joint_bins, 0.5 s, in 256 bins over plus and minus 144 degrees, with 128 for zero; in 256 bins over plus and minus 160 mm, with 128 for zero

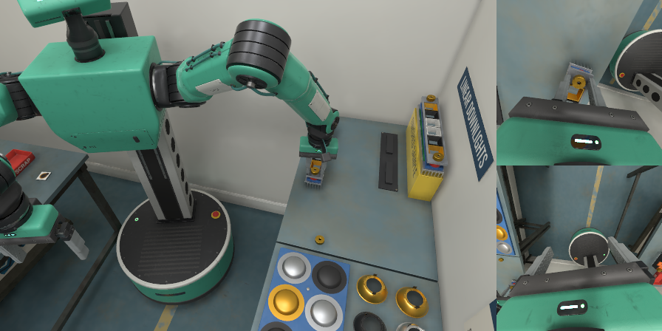R joints 109 11 -90 82 -72 96 -108, 577 39 1114, 0 0 -100, 0 -100 0, 110. L joints 130 27 111 125 -104 -40 -148, 183 624 870, 0 0 -100, -19 -98 0, 35. Torso joints 585. Base. Camera 880 430 1633, -69 -2 -72, 3 100 -6

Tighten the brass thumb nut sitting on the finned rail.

128 128 128 128 128 128 128 255 128 128 128 128 128 128 128 81 128 128 128 128
